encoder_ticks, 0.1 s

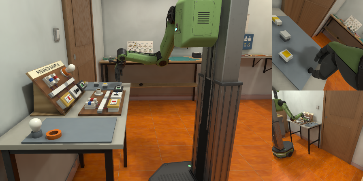R joints 1 37 104 -102 85, 413 -451 865, 0 0 -100, 10 -99 0, 30, tips 15 25 124, 24 69 126, 6 69 125, -10 40 66. Torso joints 750. Base. Camera 477 980 1200, -13 -95 -28, -99 14 -1
2063,2466,3231,893,3010,30,15,25,124,24,69,126,6,69,125,-10,40,66,750,0,0,2048

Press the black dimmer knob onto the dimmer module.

2063,2467,3230,893,3010,30,15,24,124,24,69,126,6,70,125,-10,40,66,750,0,0,2048
